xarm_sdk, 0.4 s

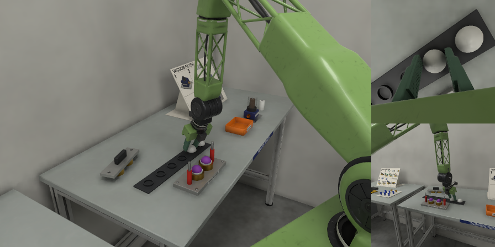R 826 -123 22, 43 1 -90, 3 -100 0, 42. Camera -52 465 611, 77 -49 -41, -54 -84 0
arm.set_servo_cartesian([826.2, -123.1, 22.5, 179.9, -25.3, 1.7])
arm.set_gripper_position(344)

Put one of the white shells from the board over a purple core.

arm.set_servo_cartesian([826.0, -123.9, 32.7, 180.0, -25.5, 1.7])
arm.set_gripper_position(328)
